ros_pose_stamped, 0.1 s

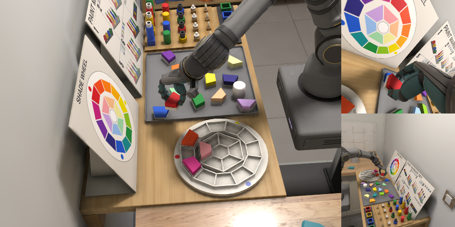R 507 128 92, 0 -1 -100, 85 -52 0, 26, tips 13 20 104, 18 58 105, 3 59 105. Base. Camera 468 880 865, 5 -67 -74, -100 2 -8
pose: {position: {x: 0.5070, y: 0.1280, z: 0.0916}, orientation: {x: 0.873, y: 0.488, z: -0.002, w: 0.002}}
gripper: {position: 0.0262}
thumb: {thumb_x: 0.0130, thumb_y: 0.0200, thumb_z: 0.1043}
index: {index_x: 0.0178, index_y: 0.0582, index_z: 0.1054}
middle: {middle_x: 0.0034, middle_y: 0.0593, middle_z: 0.1050}
base: {forward: 0.0000, left: 0.0000, turn_left: 0.000}

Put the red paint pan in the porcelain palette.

pose: {position: {x: 0.4921, y: 0.2058, z: 0.0902}, orientation: {x: 0.781, y: 0.625, z: -0.001, w: -0.002}}
gripper: {position: 0.0104}
thumb: {thumb_x: 0.0150, thumb_y: 0.0426, thumb_z: 0.0974}
index: {index_x: 0.0169, index_y: 0.0424, index_z: 0.1005}
middle: {middle_x: 0.0034, middle_y: 0.0513, middle_z: 0.1030}
